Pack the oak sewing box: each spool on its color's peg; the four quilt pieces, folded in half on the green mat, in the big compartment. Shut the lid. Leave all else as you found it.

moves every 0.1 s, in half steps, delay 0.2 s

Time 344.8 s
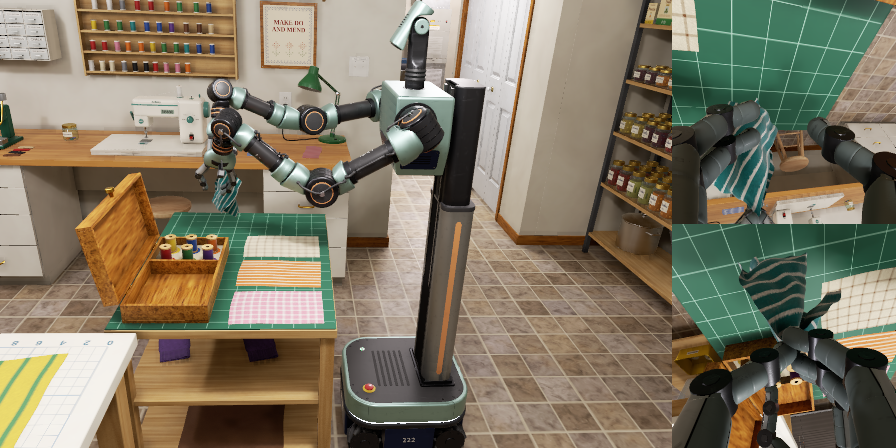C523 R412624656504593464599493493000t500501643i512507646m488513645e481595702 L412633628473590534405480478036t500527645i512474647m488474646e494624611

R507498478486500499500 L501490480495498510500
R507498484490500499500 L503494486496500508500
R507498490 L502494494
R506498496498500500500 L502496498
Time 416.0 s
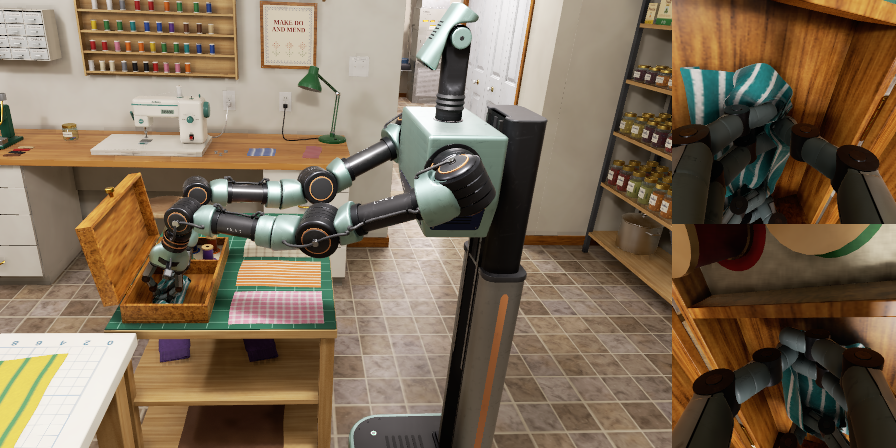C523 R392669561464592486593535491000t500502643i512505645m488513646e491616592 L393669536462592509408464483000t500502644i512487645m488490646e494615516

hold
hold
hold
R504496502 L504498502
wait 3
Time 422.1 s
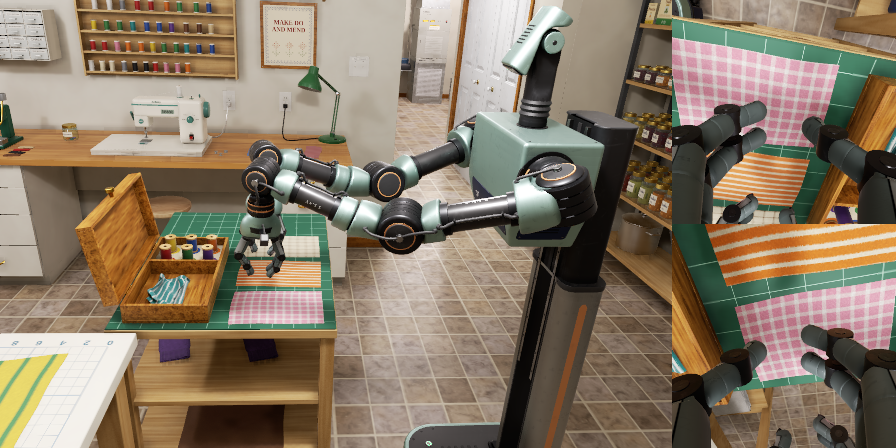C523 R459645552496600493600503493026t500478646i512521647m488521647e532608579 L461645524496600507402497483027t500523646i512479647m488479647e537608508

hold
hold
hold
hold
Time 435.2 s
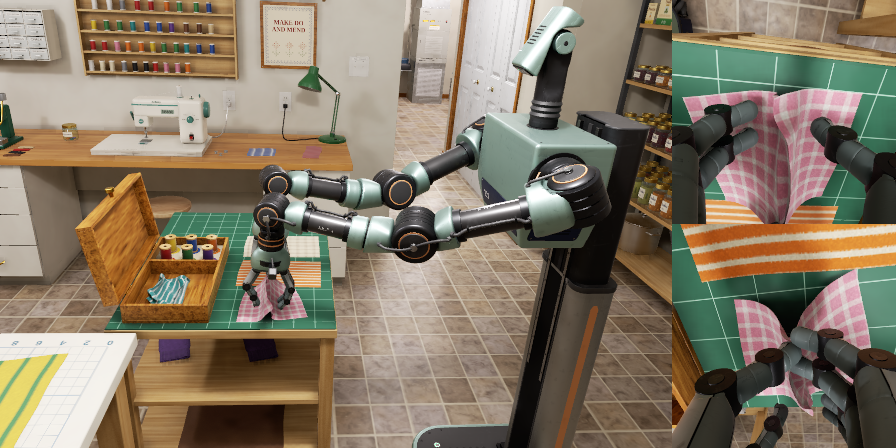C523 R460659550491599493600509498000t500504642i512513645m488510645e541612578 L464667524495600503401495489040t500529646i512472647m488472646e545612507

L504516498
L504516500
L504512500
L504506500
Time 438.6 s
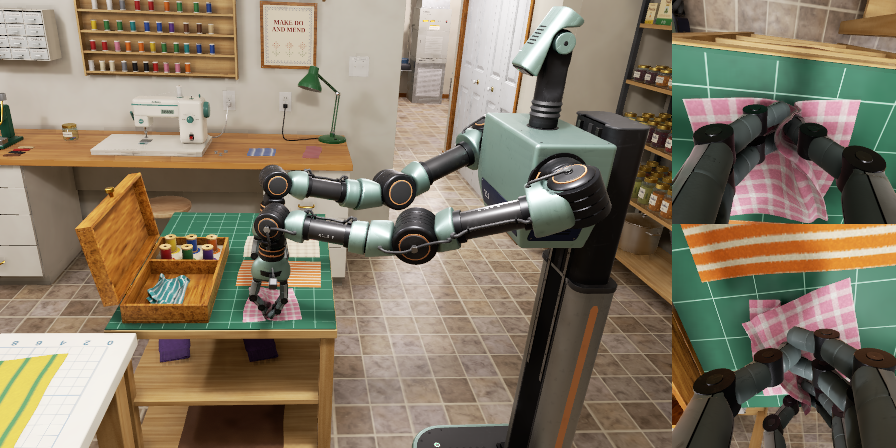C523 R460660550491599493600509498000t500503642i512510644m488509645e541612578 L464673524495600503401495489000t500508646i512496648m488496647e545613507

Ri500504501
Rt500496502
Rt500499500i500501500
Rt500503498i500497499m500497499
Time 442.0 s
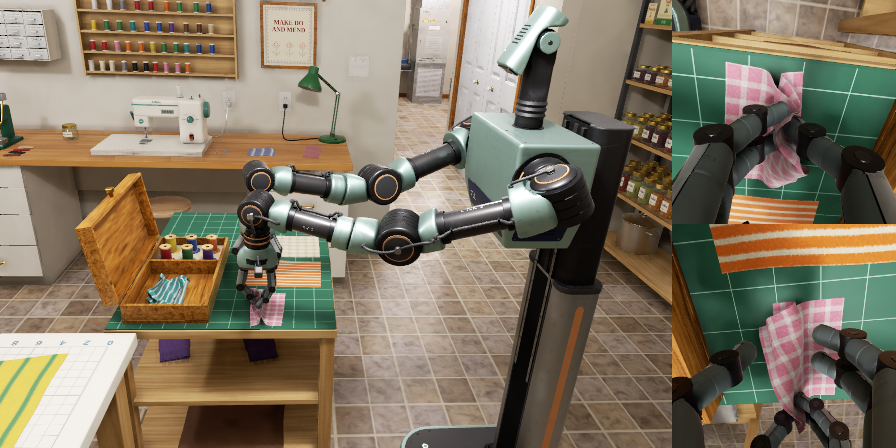C523 R453656548498600498600502501042t500470645i512529646m488529646e529608575 L456665523498600505401498488000t500507646i512496648m488496647e536613505

R508494501
hold
hold
L502500500502500500500
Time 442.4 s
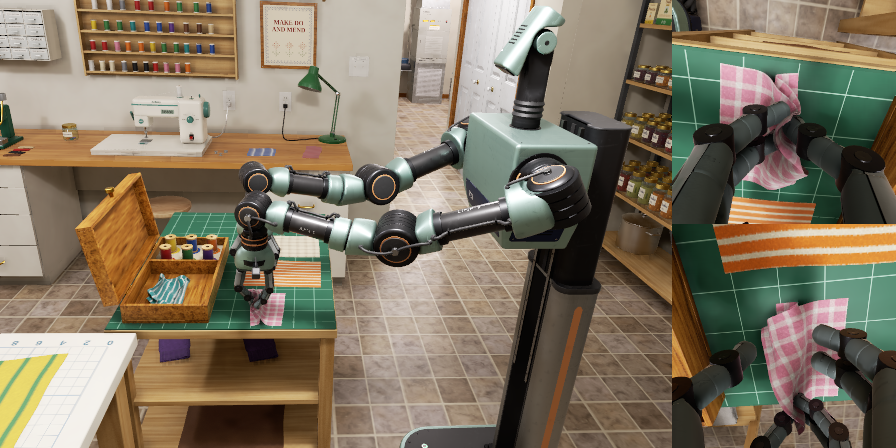C523 R453656547498600498600502501042t500470645i512529646m488529646e529608574 L456665523498600505401499488000t500507646i512496648m488496647e536614505

L504500498504500500500
L506502498508500499500
L508504501510500499500
L510506501514500499500
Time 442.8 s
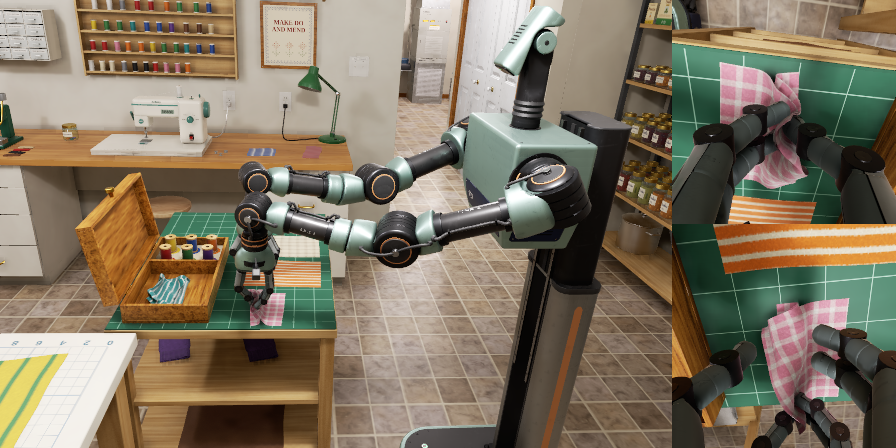C523 R453657548498600498600502501042t500470645i512529646m488529646e529607575 L456665523498600507401499488000t500507646i512496648m488496647e536614505

L510508503516500499500
L510508501516500497500
L510506501518500497500
L510508501518500499500
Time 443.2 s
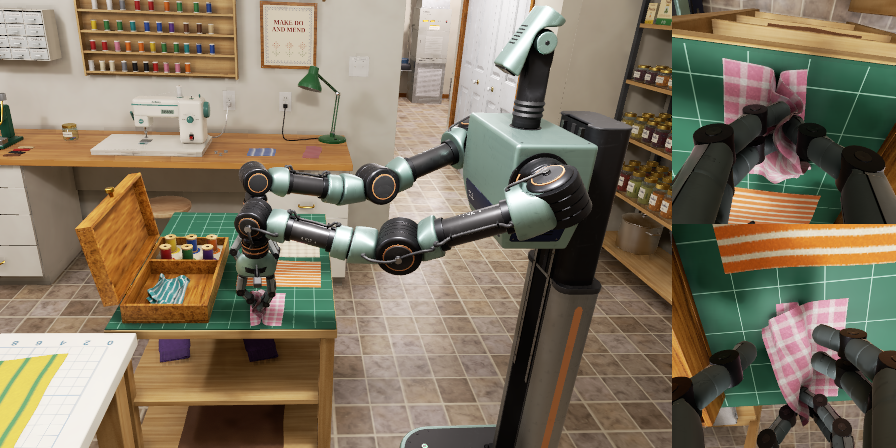C523 R453657548498600498600502501042t500470645i512529646m488529646e529607574 L457667523499599517401501488000t500507646i512496648m488496646e537617502

L510508503516500499500
L510508501516500499500
L508508501516500499500
L508508503516500497500
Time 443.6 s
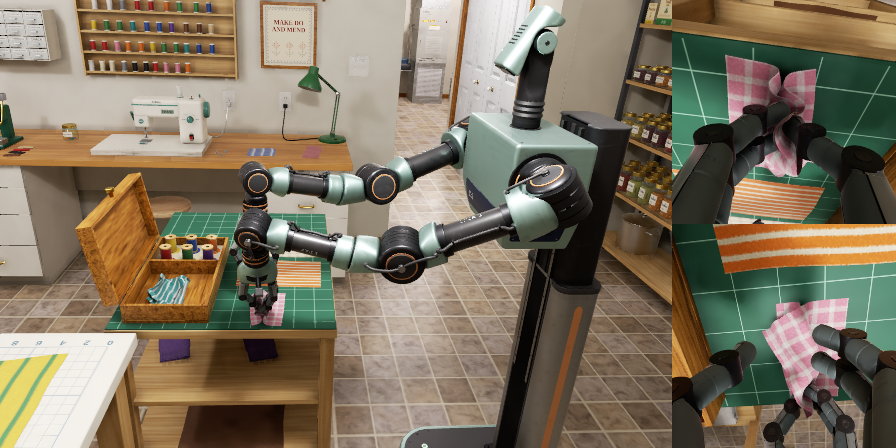C523 R453657547498600498600502501042t500470645i512529646m488529646e529607575 L459669524501596529401504489000t500507646i512496648m488496646e538620499

L508504503514500499500
L506502500510500499500
L506502500
L504500500502498500500
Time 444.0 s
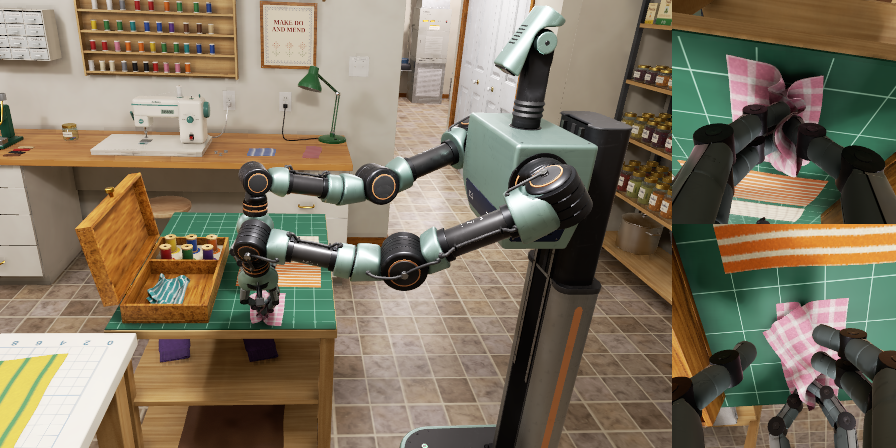C523 R453657547498600498600502501042t500470645i512529646m488529646e529607575 L460671524502592540401507489000t500507646i512496648m488496646e538622496

hold
L504498500500500500500
hold
hold
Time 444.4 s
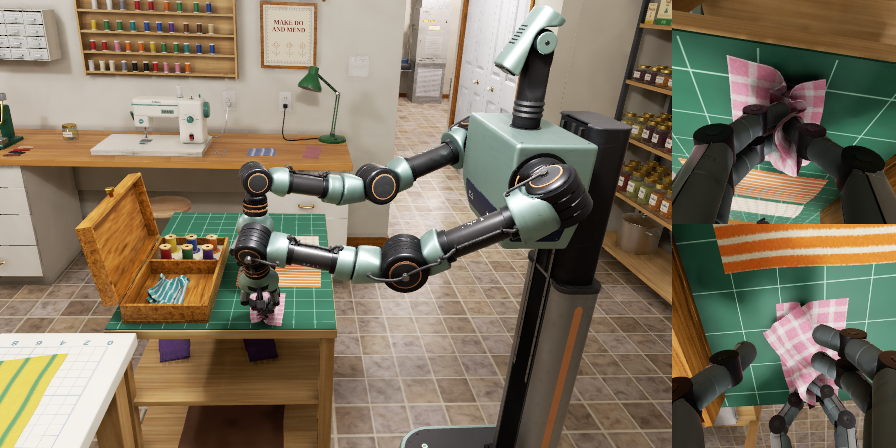C523 R453657547498600498600502501042t500470645i512529646m488529646e529607574 L460671524502591541401507489000t500507646i512496648m488496646e539623495

R506498502496500500500t500505500i500496500m500495500
R510500503492500499500
R514502503488502499500i500496500
R518504501482502497500t500505500i500496500m500496500
R520506501476504496500i500496500m500496500
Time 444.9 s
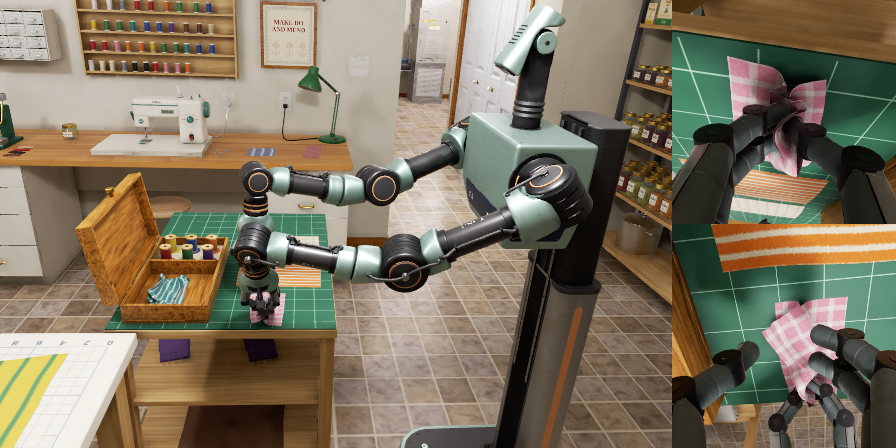C523 R453657547498600496600502501036t500474645i512527646m488525646e529609575 L460671524502591541401507489000t500507646i512496648m488496646e538623495

R520508503472504496500t500504500i500496500m500496500
R520508503470504496500t500504500i500496500m500496500
R522506501470502496500t500504500i500496500m500496500
R522508501470502496500t500504500i500496500m500496500
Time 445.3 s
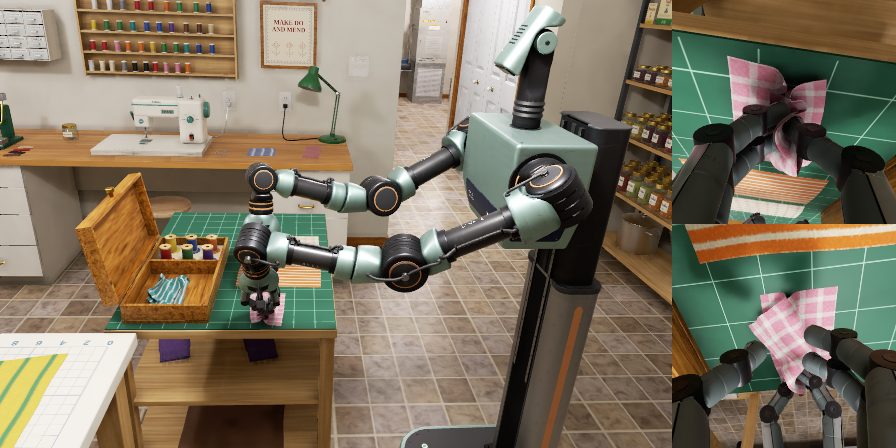C523 R457658547500598480600499498026t500478645i512522646m488521646e532618579 L460671524502591541401507489000t500507646i512496648m488496646e538623495

R522508501470504496500t500504500i500496500m500496500
R522510501470504496500t500504500i500496500m500496500
R520510501470504496500t500504500i500496500m500496500
R518512501470504496500t500504500i500496500m500496500
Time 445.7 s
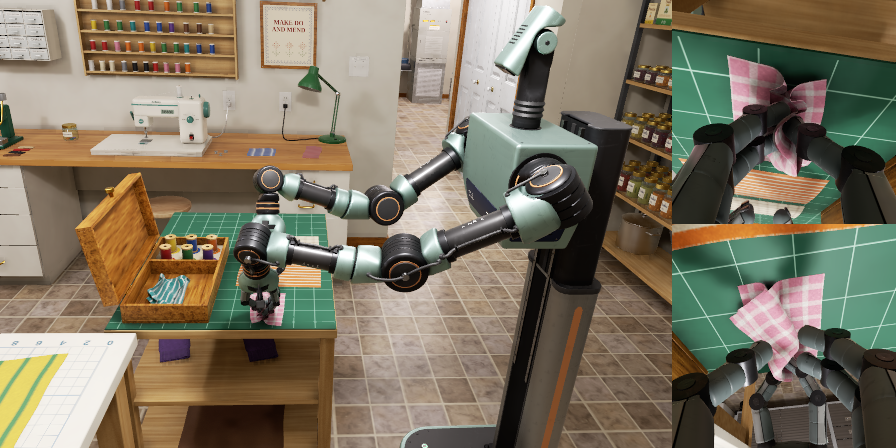C523 R461660547502591459600496497017t500483645i512518646m488517646e536627585 L460671524502591541401507489000t500507646i512496648m488496646e538623495

R516514501472502496500t500504500i500496500m500496500
R512518501482502497500t500504500i500496500m500496500
R508520499t500504500i500496500m500495500
R506526498t500504500i500496500m500495500
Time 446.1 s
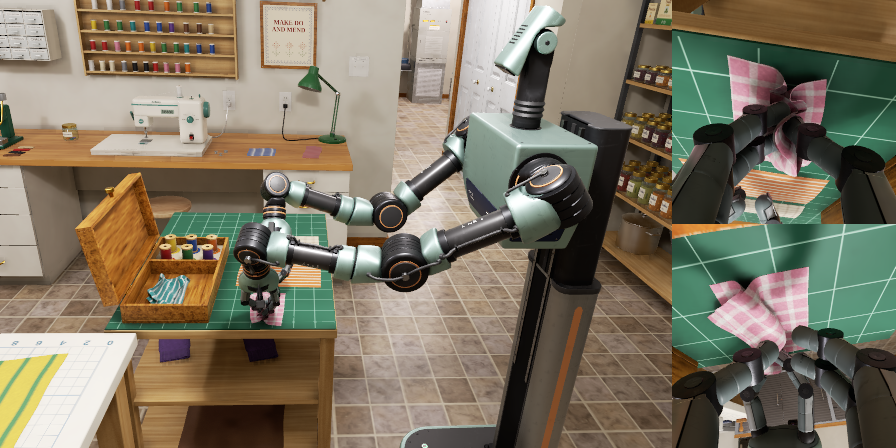C523 R464663547504580441600492495008t500488645i512513646m488512646e540634591 L460671524502591541401507489000t500507646i512496648m488496646e538623495

R506528500t500504500i500496500m500495500
R504526500t500503500i500495500m500496500
R502522500i500495500
R502514500t500502499i500499499m500498499
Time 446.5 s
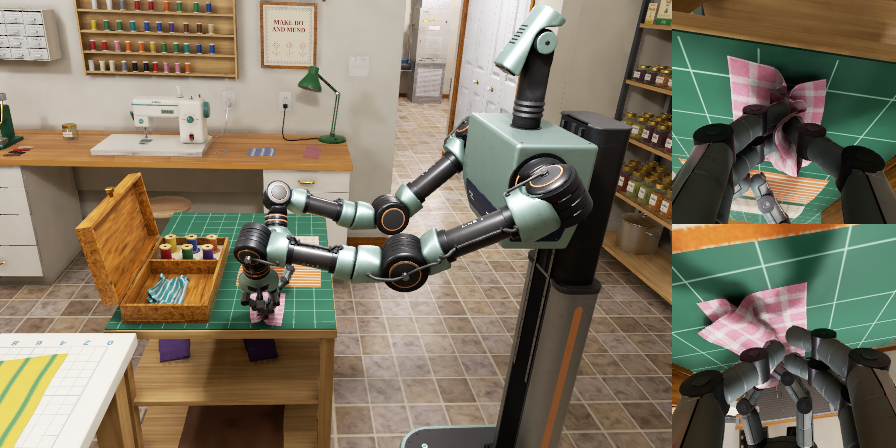C523 R465668546504579438599491495000t500493645i512509646m488507647e541636592 L460671524502591541401507489000t500507646i512496648m488496646e538623495

R502508500t500506497i500496498m500495498
Rt500511495i500494497m500492496
R502500500
Rt500502500i500499500m500498500
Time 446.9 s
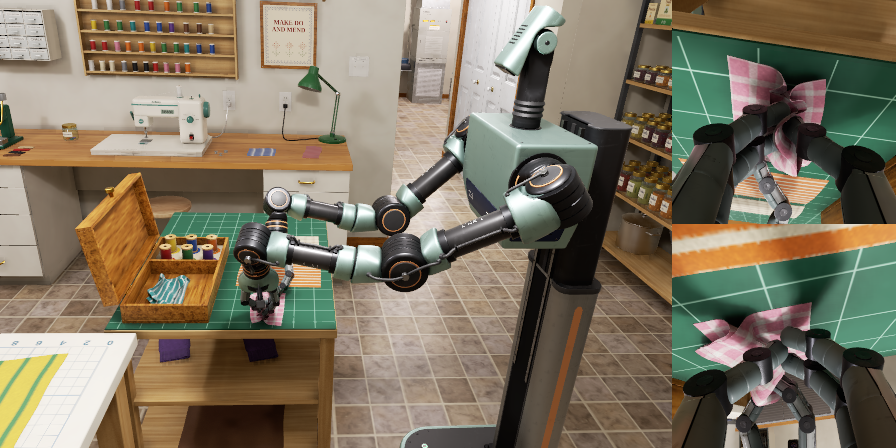C523 R465672547504579438599491495000t500495645i512506646m488504646e542636592 L460671524502591541401507489000t500507646i512496648m488496646e538623495

Ri500500501
Rt500501500i500499500
hold
Rt500501499i500499499m500498499
R502496498
hold
R502498498t500503499i500498500m500498499
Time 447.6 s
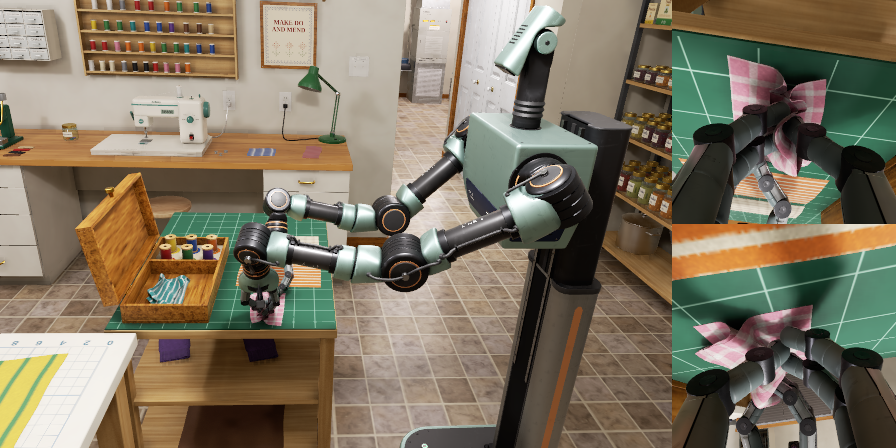C523 R465673547504579438599491495000t500496645i512505646m488504647e542636592 L460671524502591541401507489000t500507646i512496648m488496646e538623495

Rm500497499
R502498500
Rt500502499i500499499m500498499
R502500500t500501499
R502502500
R502502500t500502499
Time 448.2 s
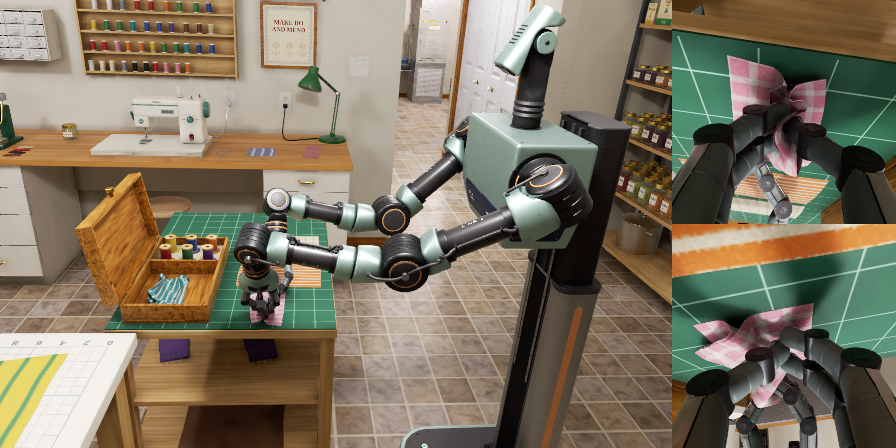C523 R465672546504579438599491495000t500496645i512505646m488504647e542636592 L460671524502591541401507489000t500507646i512496648m488496646e538623495

R502504500t500503499
Rm500498499
hold
hold
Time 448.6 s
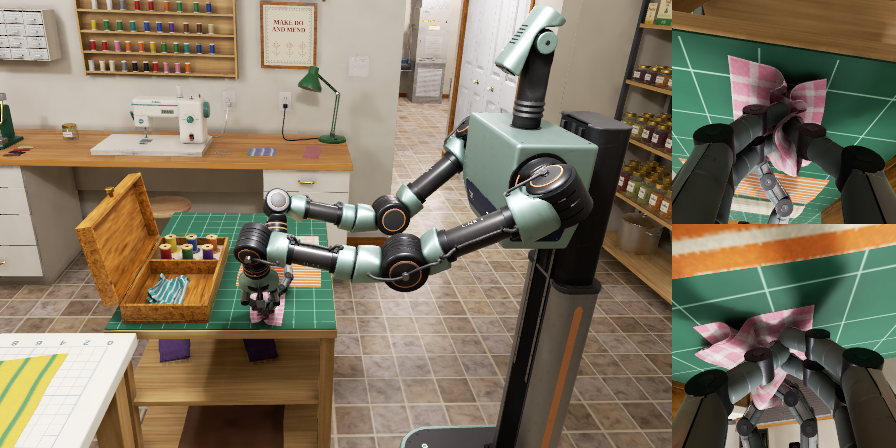C523 R465673546504579438600491495000t500496645i512505646m488504647e541636592 L460671524502591541401507489000t500507646i512496648m488496646e538623495

hold
Ri500498500
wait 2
R506502500 L504498500
R508502501
R512502503i500499500 L508498501498500500500
R516502503t500502499 L512498501
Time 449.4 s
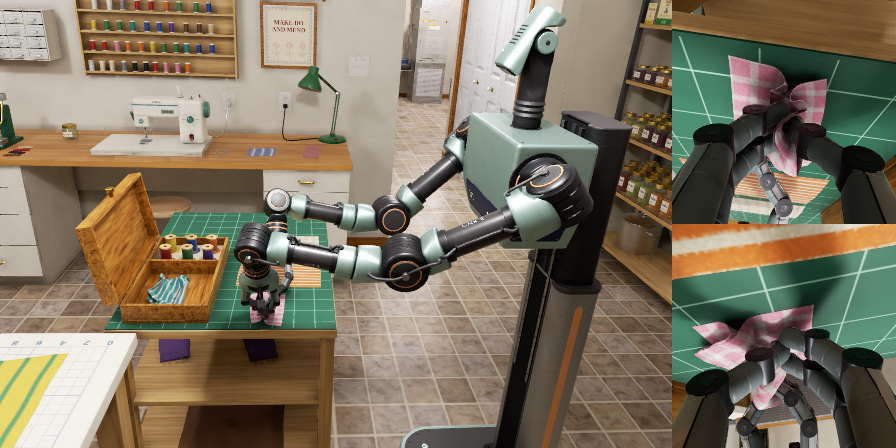C523 R465673546504579438600491495000t500496645i512504646m488504647e542636592 L460671524502591541401507489000t500507646i512496648m488496646e538623495

R522502505 L516498503498500498500
R524502504 L516496503496500498500
R524502504 L516496501496500498500
R524502504 L514498501496502498500
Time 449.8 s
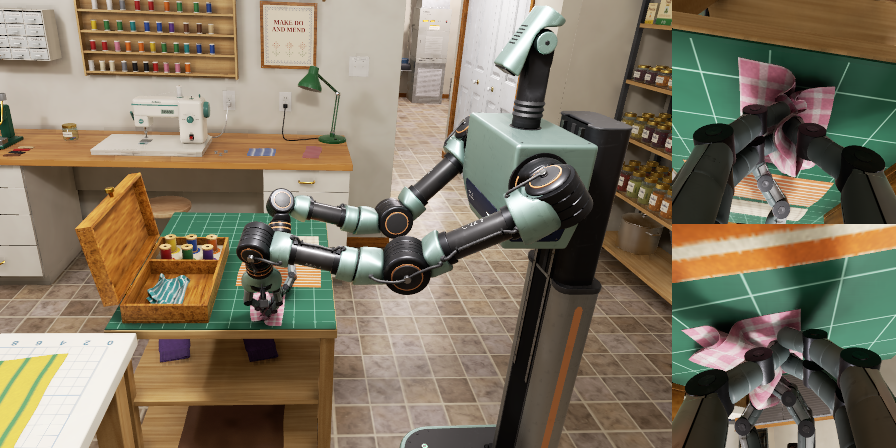C523 R468673547503579438600492495000t500495645i512503645m488504646e544639592 L462671524503592539401508489000t500507646i512496648m488496646e540625496

R524502504 L514500501
R524502502 L514498501496500498500
R524502502 L516498501
R524502504 L516498501496500498500
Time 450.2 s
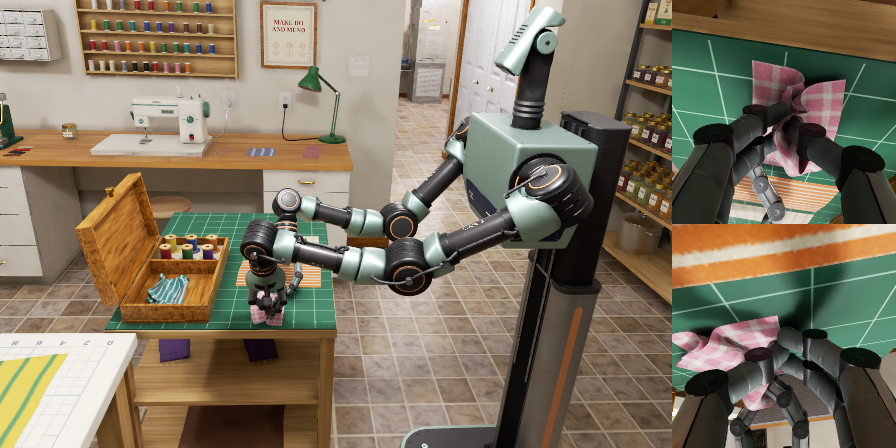C523 R472673548503579438600492495000t500495645i512503645m488504646e547642592 L465671525505593537401509489000t500507646i512496648m488496646e541626497

R524502504 L516500501
R522502503 L514496501496500498500
R522502503 L516498501
R524502504 L516498503496502498500
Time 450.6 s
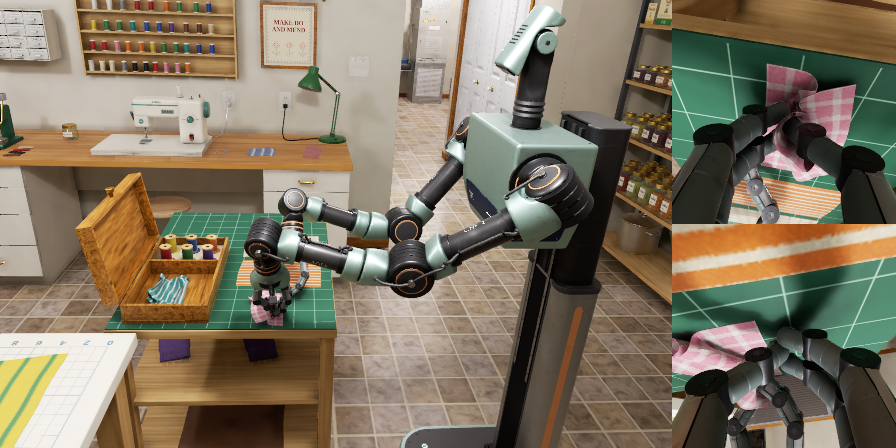C523 R476673548503579438600492495000t500495645i512503645m488504646e551644592 L467671525506594535401510489000t500507646i512496648m488496646e543628499

R524502502 L514500503
R524502502 L514496501496500498500
R524502504 L514498499
R524502504 L514498501496500500500
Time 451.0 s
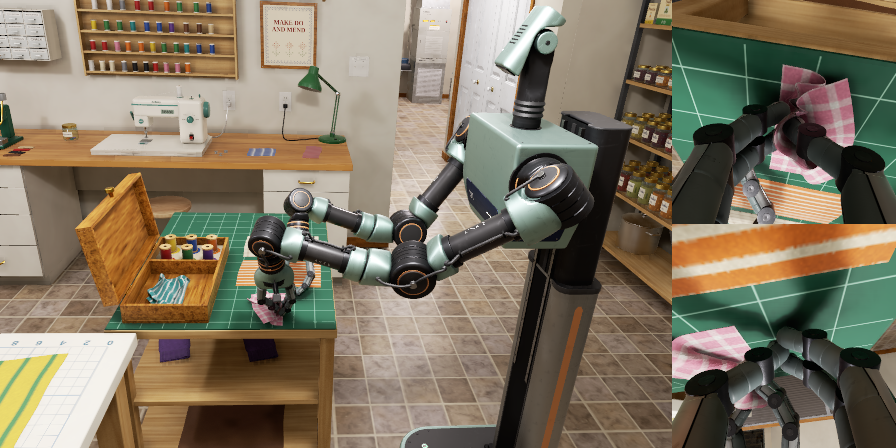C523 R479673549503579438600492495000t500495645i512503645m488504646e554647592 L470671525507594532401511489000t500507646i512496648m488496646e544630500

R524502504 L516500501496500498500
R524502502 L516498501
R522502501 L512498501498500498500
R518502501 L512498501496502500500
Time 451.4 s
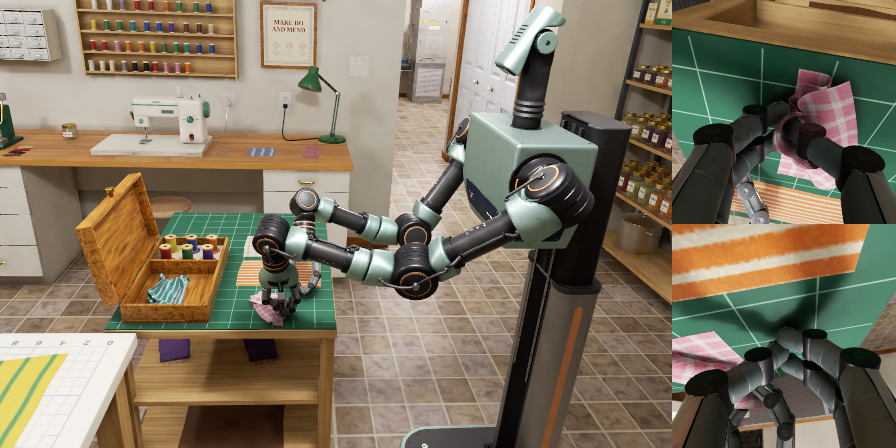C523 R484673550503579438600492495000t500495645i512503645m488504646e558649592 L473671525509595530401513489000t500507646i512496648m488496646e546631502

R514502501t500502499
R512502501i500502501 L506498500
R508502501 L504498500500500498500
hold
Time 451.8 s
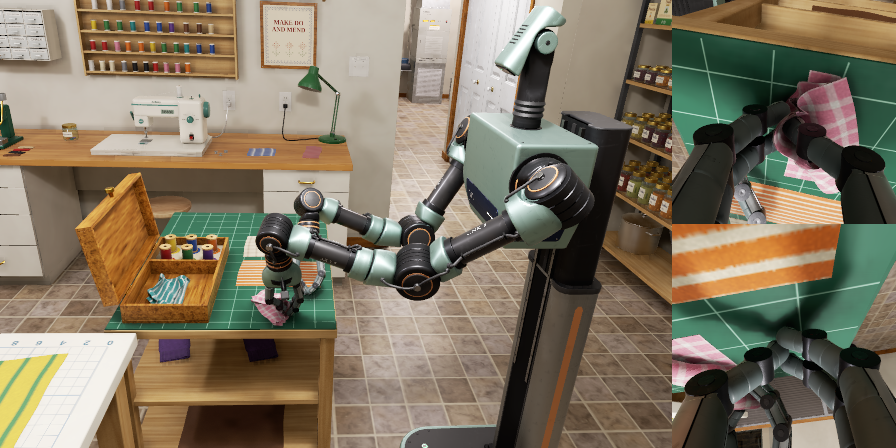C523 R486673550503579438600492495000t500495645i512503645m488504646e560651592 L474671525509595528401513489000t500507646i512496648m488496646e547632503

hold
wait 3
L500498498
hold
hold
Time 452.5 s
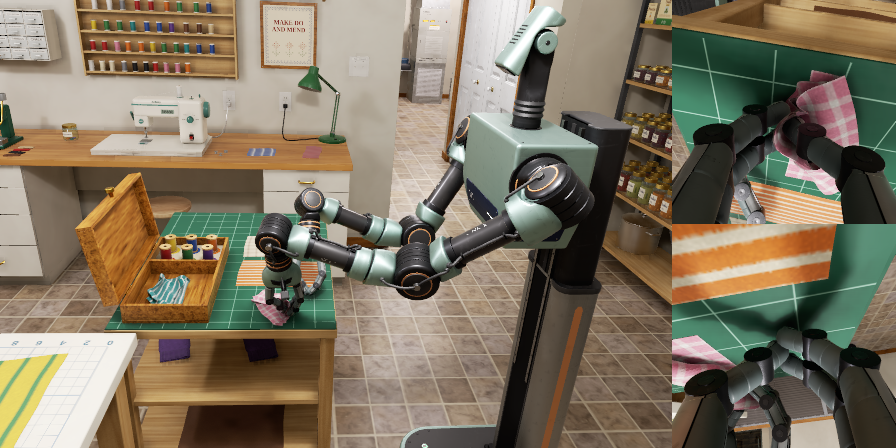C523 R486673550503579438600492495000t500495645i512503645m488504646e560651592 L475671525510595528402514489000t500507646i512496648m488496646e547632503

hold
R504498500t500499500i500505501m500501500 L500496500
R502494502t500485501i500517502m500514501 L500492500500498500500
R498484502500500498500t500474501i500524502m500523501 L498484498
R494474504500500496500t500472500i500526501m500526500 L496476498502496500500
R490466505500500496500t500478499i500522499m500523499 L492472497502496500500
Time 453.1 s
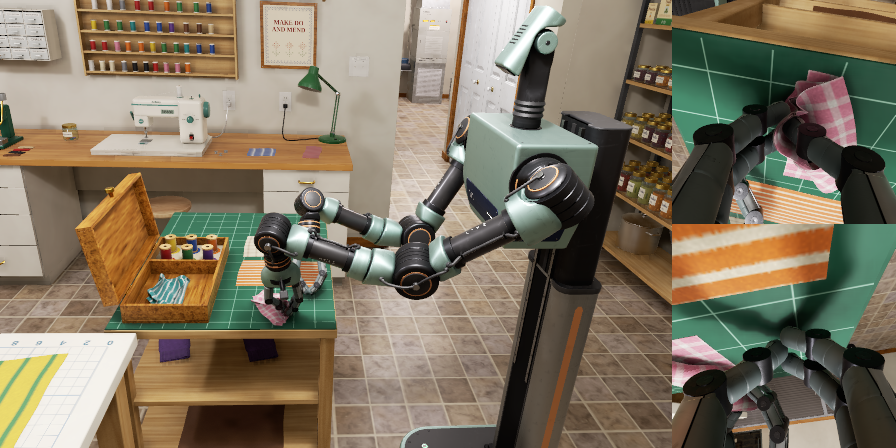C523 R486673550504579438600491495000t500492645i512508646m488507647e560651592 L474671525510595528402514489000t500507646i512496648m488496646e546632502

R488464507500500496500i500514499m500515499 L492470499502496500500
R486464507500500496500 L492470499502494500500
R484468507502500494500 L492470499502494500500
R480468505504500496500i500501500 L492470499
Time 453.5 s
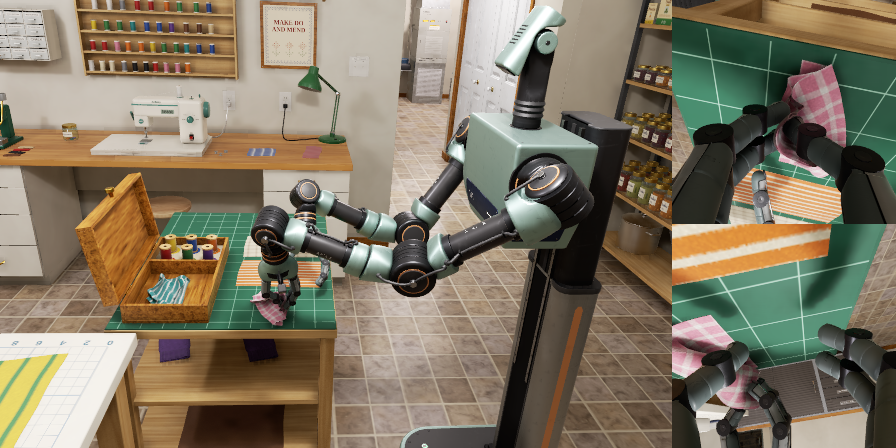C523 R484666551506579439599489495055t500463645i512535647m488534647e555648593 L472666525509595530402514486000t500507646i512496648m488496646e544629502

R478472505508500501500 L494474500498500502500
R476476504510500503500 L494476498496500504500
R472476504510500503500 L494476500494500504500
R468480504510500501500 L492480499494500504500
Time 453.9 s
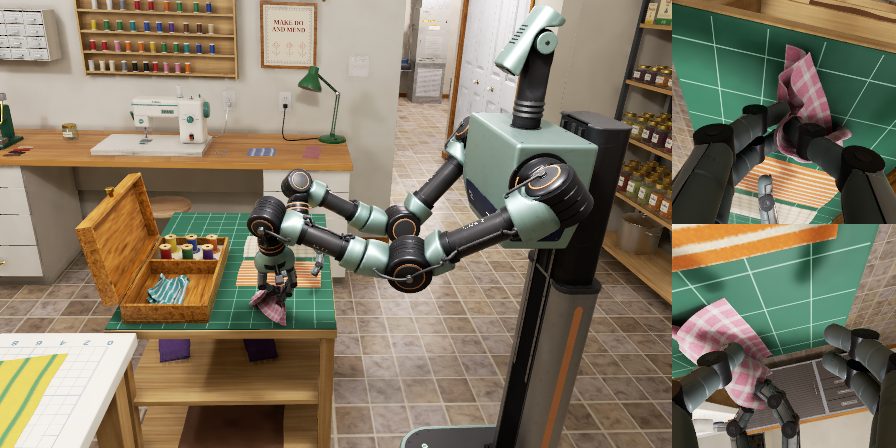C523 R480661553508581441599486494060t500461645i512538646m488538646e549643593 L470660525508595530402514484000t500507646i512496648m488496646e542627501

R468484504512500501500 L490484499496500504500
R466486502512500503500 L488486497496500504500
R466486500510500503500 L488488497496500506500
R464488500510500503500 L486490497494500506500
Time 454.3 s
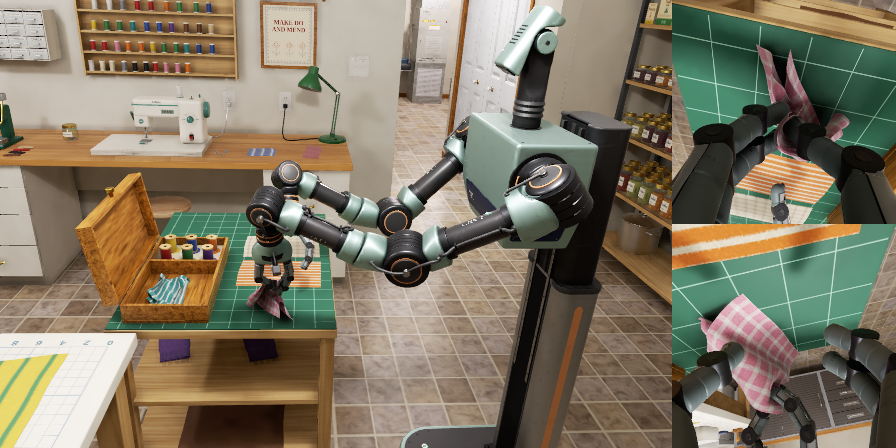C523 R473657554507585448599488494060t500461645i512538646m488538646e542637592 L468656525506596526402510483000t500507646i512496648m488496646e541624502

R462490500512500503500 L484494499494500504500
R464492498514500505500 L482498499494500506500
R466494494515500509500 L480502497493502508500
R466496492517500511500 L478504497493500508500
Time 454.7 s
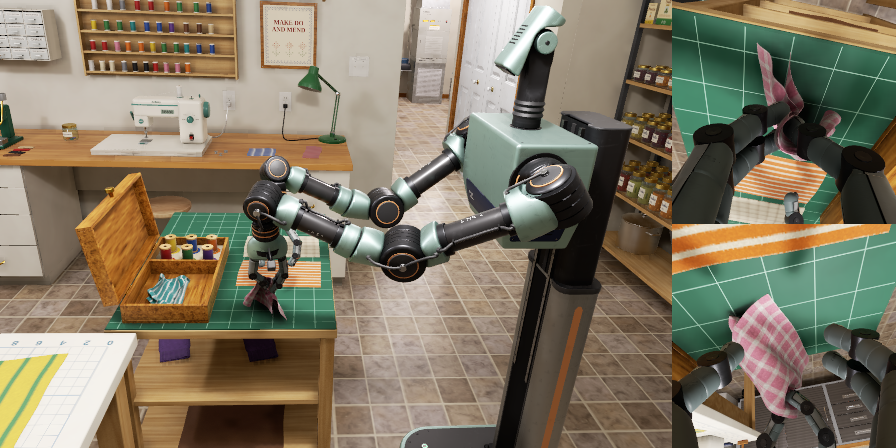C523 R464655554506589455599490493060t500461645i512538646m488538646e536629590 L464655524503597522402507483000t500507646i512496648m488496646e539621503

R466496492517500511500 L476506496493500508500
R466496492517500509500 L476508498493500508500
R466498492517502509500 L474510498493500508500
R470500492515502509500 L474510498494500506500
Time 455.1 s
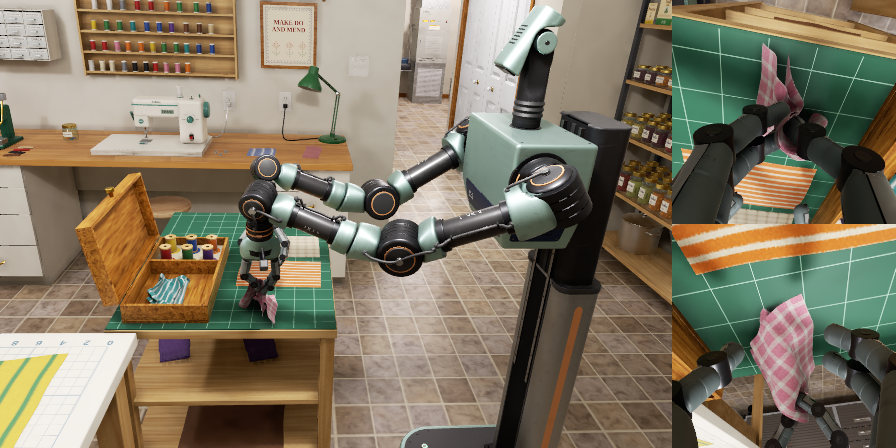C523 R456654553501594465600497493060t500461645i512538646m488538646e532622586 L459656523498598518401501483000t500507646i512496648m488496646e537618503

R476500492513500509500 L480508497494500506500
R484498495510500507500 L486506497
R492496497506500504500 L494504500498500504500
R498498500
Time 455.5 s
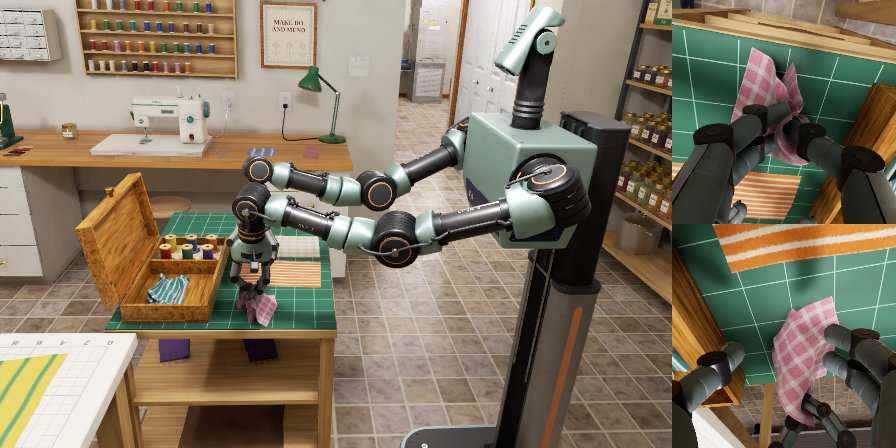C523 R449655551495597476600503492060t500461645i512538646m488538646e529614583 L453658523494599513401496483000t500507646i512496648m488496646e535613503

hold
hold
hold
hold
hold
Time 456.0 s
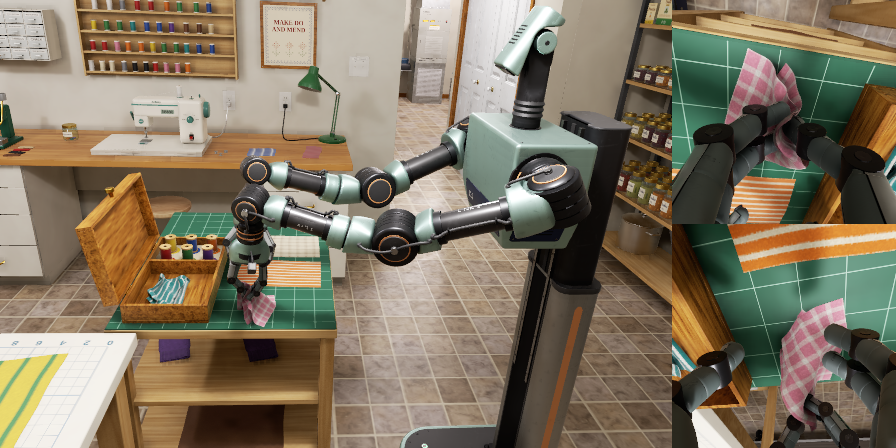C523 R448655551493597479600505492060t500461645i512538646m488538646e528613582 L452659523492599512402494483000t500507646i512496648m488496646e534612503

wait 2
R504498498t500495500i500505500m500505500 L506498498
L508498497
R504500494498500500500 L510502495500500498500
R505502492496500500500 L512504493502500496500
R505504492494500500500 L515506489
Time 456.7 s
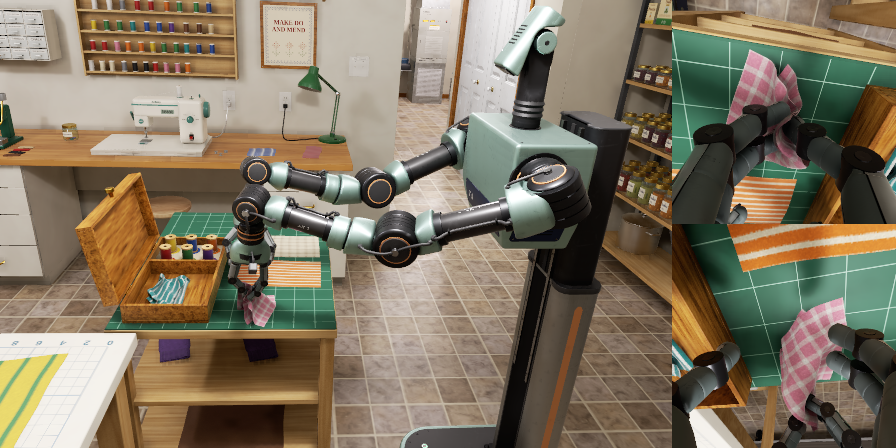C523 R448655551493597478600505492068t500457645i512542646m488541646e528613582 L452659522492599512402495483000t500507646i512496648m488496646e535613503

R505506492494500498500m500501500 L515506487502500496500
R507506492494500498500 L517506487502500496500
R505504490 L515506487504500496500
R505504490494498500500 L517508487504500496500
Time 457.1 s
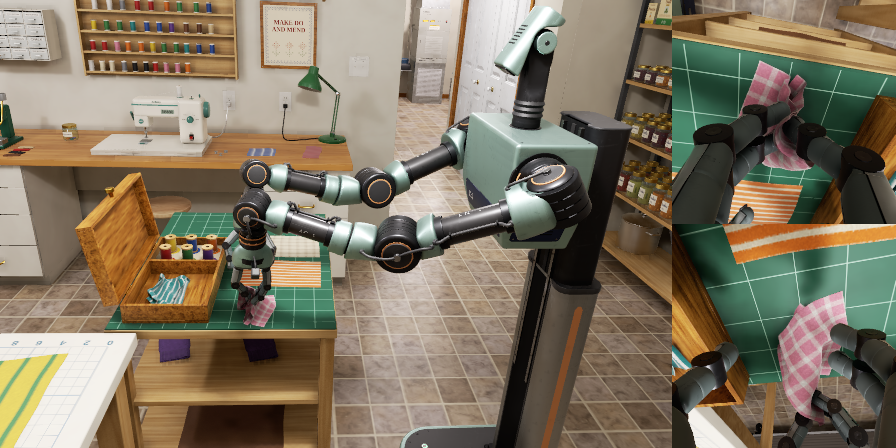C523 R448656549494597475600504492070t500456645i512543646m488542646e528613582 L455661520495599514401498483000t500507646i512496648m488496646e536616502

R505502490494498500500 L515504489502500496500
R507504492494500500500 L515506489502500496500
R507504492 L513504491
R504502496498500500500 L510502493502500498500
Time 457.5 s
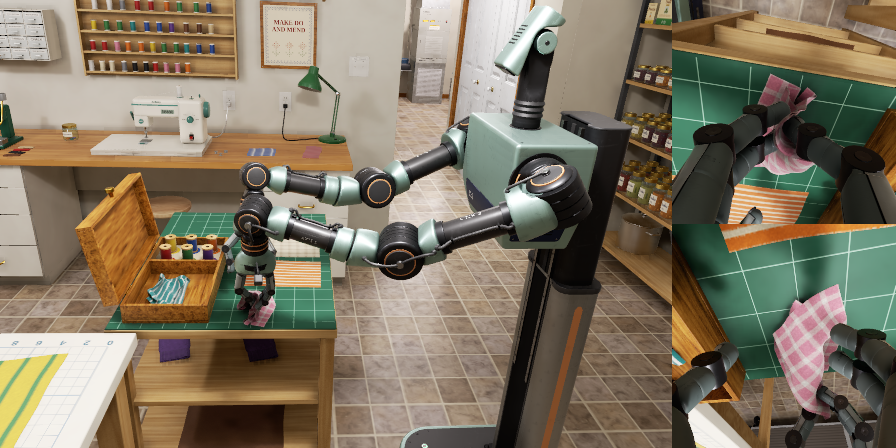C523 R448658547495596471600503493070t500456645i512543646m488543646e528613582 L457663518498599516401501483000t500507646i512496648m488496646e537619500

R504500496498500500500 L508500497
hold
R504498500
hold
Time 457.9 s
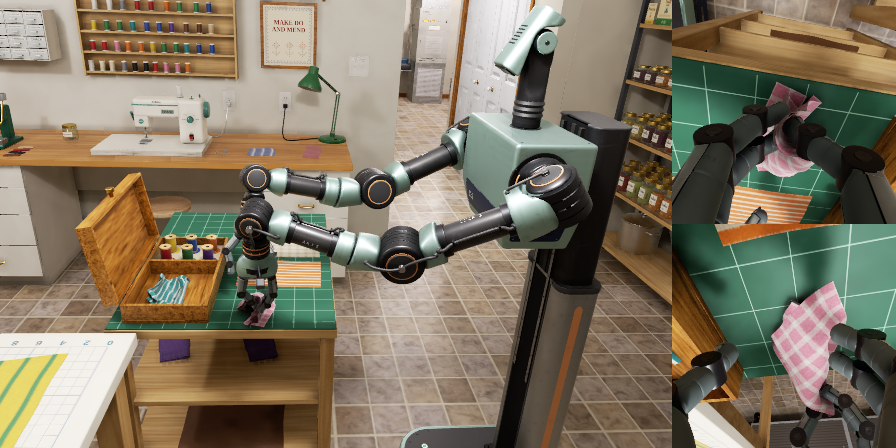C523 R449659546495595469600502492070t500456645i512543646m488543646e529613582 L459664516499598517401502483000t500507646i512496648m488496646e538620499

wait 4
R506498502
hold
R504498500
hold
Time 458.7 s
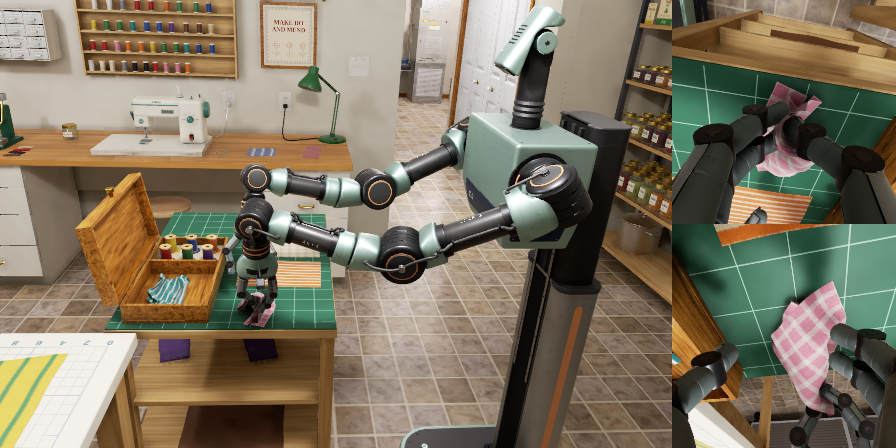C523 R449659546495595469600502492070t500456645i512543646m488543646e529614582 L459664517499598517401502483000t500507646i512496648m488496646e538620499

Rt500496500i500504500m500504500
R506498498498500500500t500488500i500513500m500513500
R506500494496500498500t500486500i500515500m500515500
R509502491492500497500m500511500
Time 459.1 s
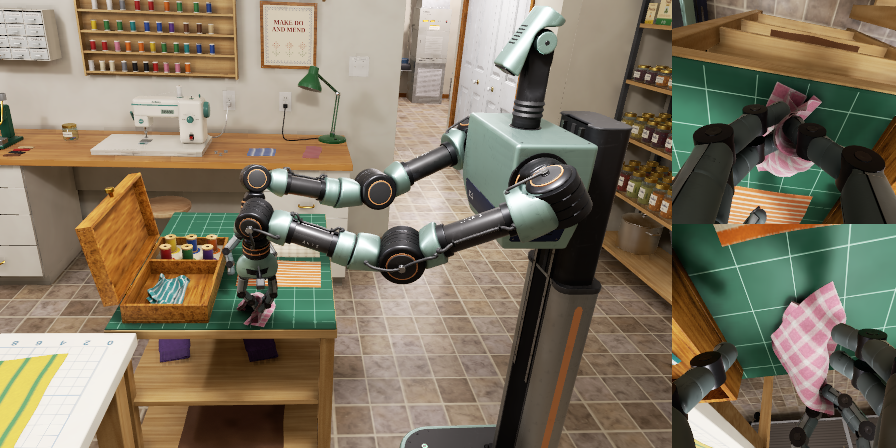C523 R449659546495595469600502492074t500454645i512545647m488545646e529614582 L459664517499598517401502483000t500507646i512496648m488496646e538620499

R511504487488498497500
R513508483484498497500
R513508479482500495500
R514510477482500495500
